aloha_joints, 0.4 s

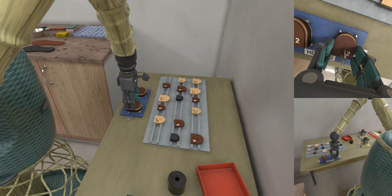R joints 136 0 48 121 -55 -41 103, 511 123 39, 1 0 -100, -30 -95 0, 52. Torso joints 527. Base. Camera 535 -573 591, 5 79 -61, 99 -10 -4
[2.366, 0.007, 0.840, 2.108, -0.962, -0.707, 1.799, 0.46, 0.527, 0.000, 0.000, 0.000]

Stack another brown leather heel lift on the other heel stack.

[2.363, 0.007, 0.839, 2.108, -0.967, -0.705, 1.802, 0.55, 0.528, 0.000, 0.000, 0.000]
